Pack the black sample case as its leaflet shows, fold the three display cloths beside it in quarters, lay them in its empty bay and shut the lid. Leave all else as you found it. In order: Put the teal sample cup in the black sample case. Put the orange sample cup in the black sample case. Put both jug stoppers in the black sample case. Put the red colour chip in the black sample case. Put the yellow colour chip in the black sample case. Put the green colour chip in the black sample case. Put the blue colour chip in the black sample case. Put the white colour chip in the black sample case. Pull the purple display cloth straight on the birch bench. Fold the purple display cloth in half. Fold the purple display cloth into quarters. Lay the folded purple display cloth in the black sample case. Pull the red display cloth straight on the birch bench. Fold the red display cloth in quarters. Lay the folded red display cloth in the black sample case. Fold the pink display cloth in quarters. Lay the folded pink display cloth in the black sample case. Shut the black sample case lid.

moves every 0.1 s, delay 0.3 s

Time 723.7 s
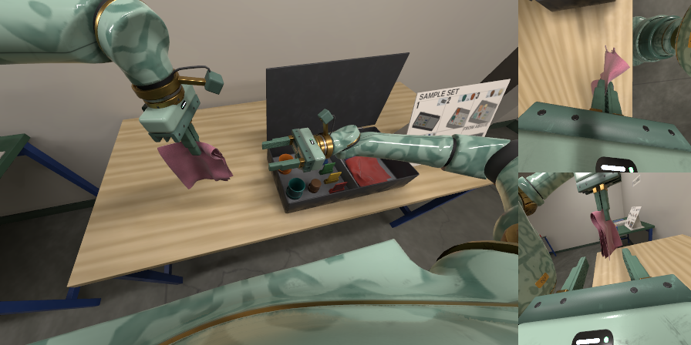C555 R505583321402500479479499598062e616560295 L467573315511599500493501400003e399510277 E486555

L498490498500489499500
L498492498500492499500
L499495499500494499500
L499496499
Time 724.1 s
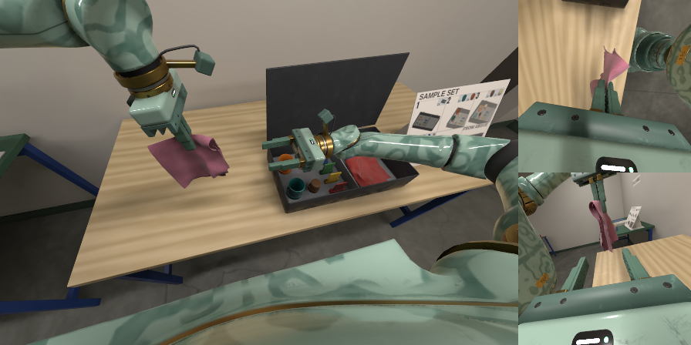C555 R505583321402500479479499598062e616560295 L465567314512599502513500401003e397508274 E486555

L500498499500498500500
hold
L500500500
hold
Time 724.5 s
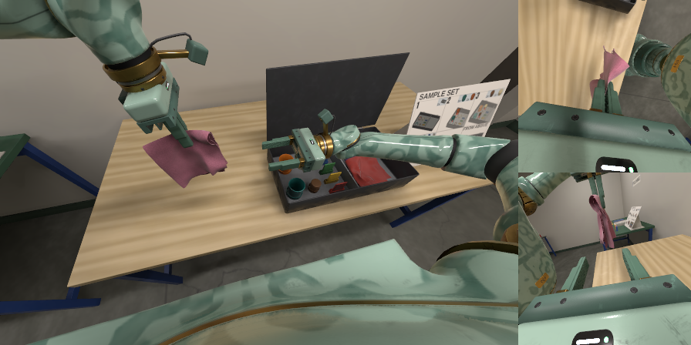C555 R505583321402500479479499598062e616560295 L465565313513599503520500402003e396508273 E486555

hold
hold
hold
hold
